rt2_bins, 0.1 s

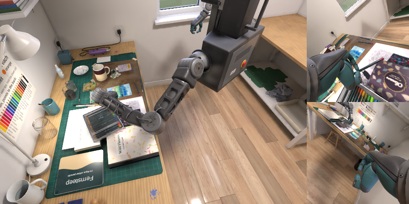R 450 -331 989, 0 0 -100, 35 94 0, 6, tips 18 32 106, 18 62 108, 6 43 74, -10 40 66. L 394 540 831, 2 -2 -100, -64 77 -3, 0, tips 18 -36 106, 19 -54 109, 7 -45 63, -10 -43 55. Base. Camera -364 818 1678, 52 -42 -75, -66 -75 -5

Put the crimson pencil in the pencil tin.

0 128 128 128 128 128 128 239 128 128 128 128 128 128 128 128 128 128 128 128 120 140 131 129 129 143 255 128 128 128 128 128 128 128 128 128 128 128 128 128 128 128
